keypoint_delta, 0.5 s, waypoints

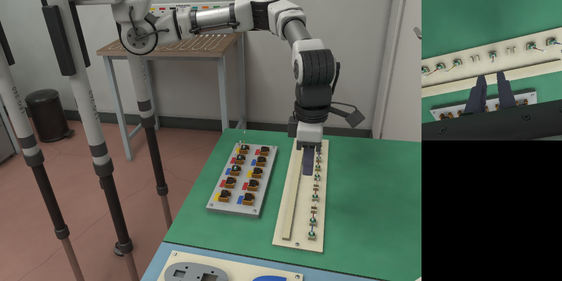R 176 458 655, 0 100 0, -29 0 -96, 18. Base. Camera 1346, -4 50 87, 100 8 0

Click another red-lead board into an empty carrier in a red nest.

R515503488502499500502499500 B500500500
